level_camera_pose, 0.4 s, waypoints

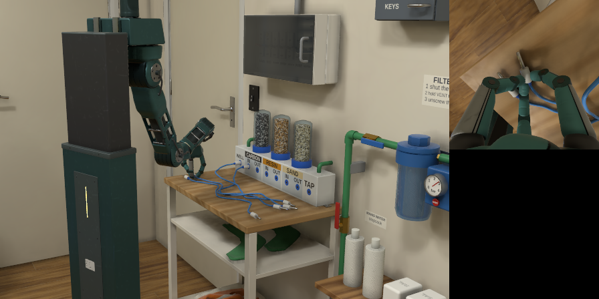R -132 648 2299, 2 99 16, 83 7 -56, 6, tips 0 -6 148, 17 10 152, -6 4 149. Base. Camera 662, 0 23 97, 100 0 0
R467662825502599516583507444006t500500500i500500500m500500500 B500500500

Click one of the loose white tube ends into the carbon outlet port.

R472649825504599514573507433045t500530476i453473452m536479458
